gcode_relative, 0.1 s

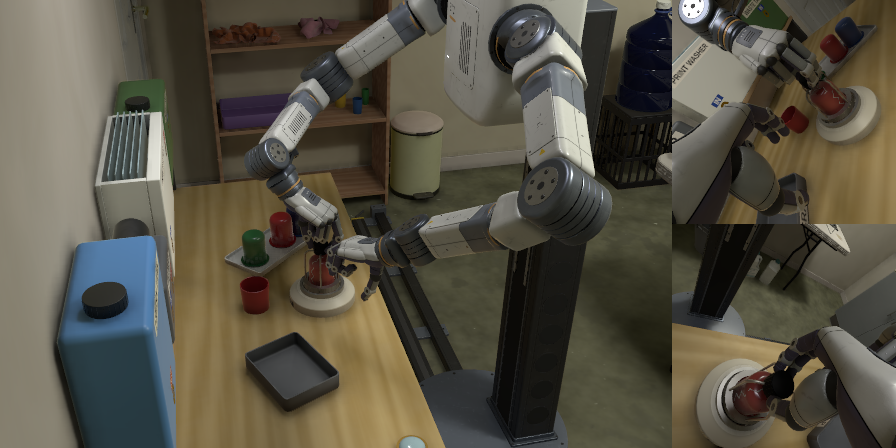R 422 14 902, 0 1 -100, -88 47 0, 25, tips 15 26 124, 24 67 124, 6 66 125, -10 42 56, -22 42 51. L 392 179 914, 28 -17 -95, -52 80 -29, 67, tips 15 -6 124, 24 -88 125, 6 -87 126, -10 -40 66, -22 -39 60. Base. Camera 649 1356 1754, -16 -85 -51, -98 20 -2

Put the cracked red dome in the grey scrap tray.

T1 G91 G1 X0.0 Y0.0 Z0.0 A0.0 B0.1 C11.2 S10.0
T2 G91 G1 X0.0 Y0.0 Z0.0 A0.0 B0.0 C0.0 S67.3
